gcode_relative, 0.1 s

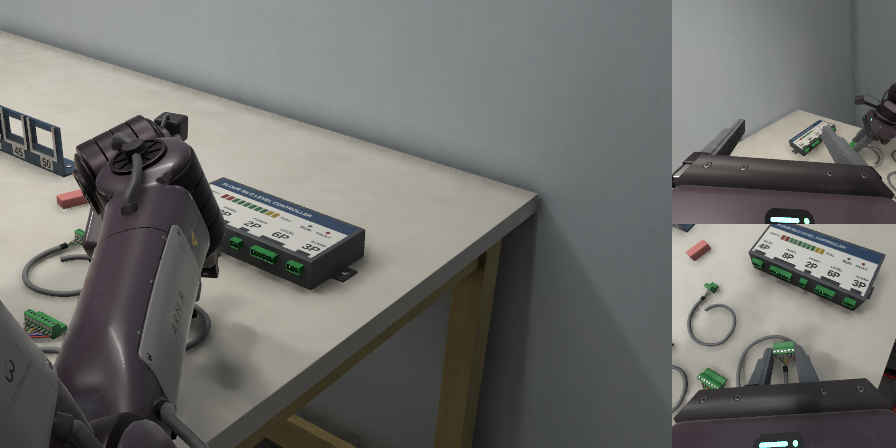R 494 116 41, 42 37 -83, 65 -76 0, 30. L 405 387 289, 91 -41 -7, -41 -84 -36, 110. Camera 73 -480 480, 66 60 -45, 69 -72 4

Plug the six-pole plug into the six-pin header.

T1 G91 G1 X8.9 Y1.0 Z4.0 A0.0 B-0.4 C-3.7 S0.2
